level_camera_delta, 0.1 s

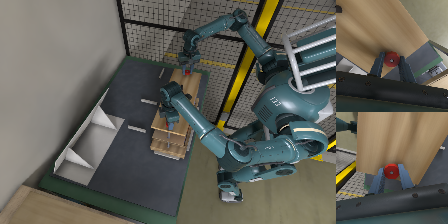R 120 714 830, 0 100 0, -98 0 -21, 30. L 18 713 480, 0 100 0, 27 0 -96, 32. Base. Camera 985, 1 79 61, 100 -1 0

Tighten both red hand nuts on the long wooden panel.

R500499499500554500470 L500499500500554500468 B500500500
